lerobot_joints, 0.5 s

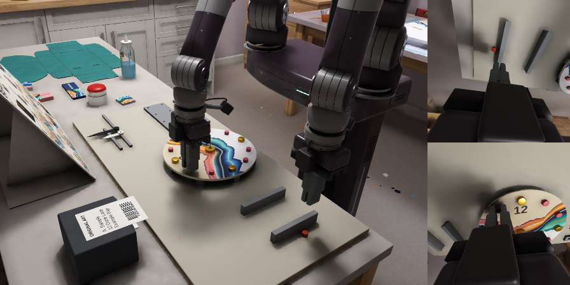R joints -30 44 24 70 0 42 30, 479 51 58, 1 0 -100, -1 -100 0, 11. L joints 23 18 29 110 0 23 -23, 365 318 94, 1 0 -100, 0 -100 0, 3. Torso joints 715. Base. Camera 862 685 562, -50 -70 -51, -83 56 3
{"right_j1.pos": -29.7, "right_j2.pos": 44.3, "right_j3.pos": 23.8, "right_j4.pos": 69.6, "right_j5.pos": 0.0, "right_j6.pos": 41.8, "right_j7.pos": 30.4, "right_grip.pos": 12, "left_j1.pos": 22.9, "left_j2.pos": 17.7, "left_j3.pos": 28.9, "left_j4.pos": 110.1, "left_j5.pos": 0.2, "left_j6.pos": 22.6, "left_j7.pos": -23.0, "left_grip.pos": 3, "t1.pos": 714.8, "forward.pos": 0.0, "left.pos": 0.0, "turn_left.pos": 0.0}

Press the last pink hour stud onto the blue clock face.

{"right_j1.pos": -29.7, "right_j2.pos": 45.2, "right_j3.pos": 23.9, "right_j4.pos": 69.1, "right_j5.pos": 0.0, "right_j6.pos": 41.4, "right_j7.pos": 30.4, "right_grip.pos": 8, "left_j1.pos": 22.8, "left_j2.pos": 17.9, "left_j3.pos": 28.8, "left_j4.pos": 109.9, "left_j5.pos": 0.1, "left_j6.pos": 22.8, "left_j7.pos": -22.9, "left_grip.pos": 7, "t1.pos": 714.5, "forward.pos": 0.0, "left.pos": -0.1, "turn_left.pos": 0.0}
